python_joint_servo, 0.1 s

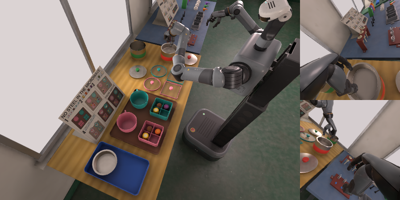R joints -16 52 35 130 75 -72 -8, 468 -420 236, 24 8 -97, 91 34 25, 26, tips 17 17 123, 26 76 125, 6 43 74, -13 41 66. L joints 63 21 -54 85 41 -73 40, 651 -82 174, 0 1 -100, -89 46 0, 26, tips 17 -17 124, 26 -75 125, 6 -44 75, -13 -41 66. Torso joints 626. Base. Camera 60 906 1026, 35 -43 -83, -78 -62 -1
right.servo_j([-0.278, 0.913, 0.606, 2.264, 1.314, -1.256, -0.135])
right.gripper.move(0.026)
right.move_thumb(0.017, 0.017, 0.123)
right.move_index(0.026, 0.076, 0.125)
right.move_middle(0.006, 0.043, 0.074)
right.move_ring(-0.013, 0.041, 0.066)
left.servo_j([1.106, 0.371, -0.944, 1.480, 0.707, -1.273, 0.700])
left.gripper.move(0.026)
left.move_thumb(0.017, -0.017, 0.124)
left.move_index(0.026, -0.075, 0.125)
left.move_middle(0.006, -0.044, 0.075)
left.move_ring(-0.013, -0.041, 0.066)
torso.move(0.626)
base.move(0.000, 0.000, 0.000)

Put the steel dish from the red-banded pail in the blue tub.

right.servo_j([-0.280, 0.910, 0.604, 2.264, 1.312, -1.253, -0.138])
right.move_ring(-0.013, 0.041, 0.067)
left.servo_j([1.099, 0.358, -0.969, 1.445, 0.699, -1.229, 0.709])
torso.move(0.628)
